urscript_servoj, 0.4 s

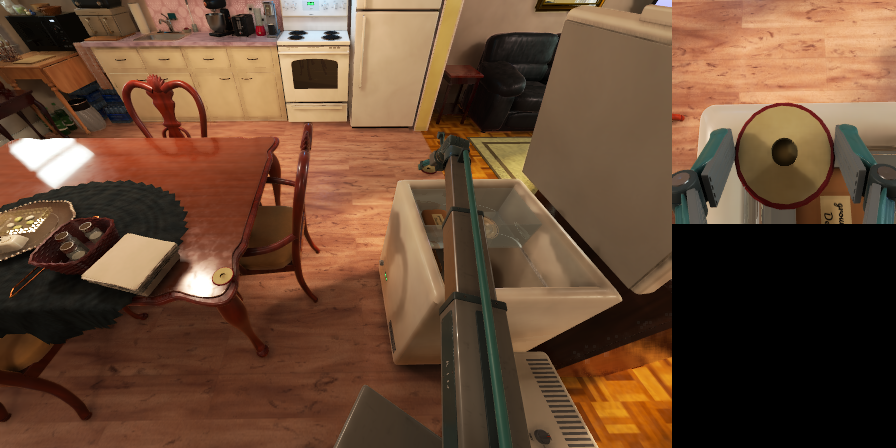R joints -18 93 225 225 12 -56 160, 1034 358 282, 52 35 -78, 56 -83 0, 70. Torso joints 532. Base. Camera 22 213 907, 58 36 -73, 54 -84 0
servoj([-0.3114, 1.6274, 0.225, 0.225, 0.2127, -0.9781, 2.7938])
rq_move(70)
set_torso([0.532])
set_base([0.000, 0.000, 0.0000])

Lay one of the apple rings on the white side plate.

servoj([-0.2561, 1.6291, 0.224, 0.224, 0.1972, -1.0033, 2.8071])
rq_move(76)
set_base([0.000, 0.000, 0.0001])
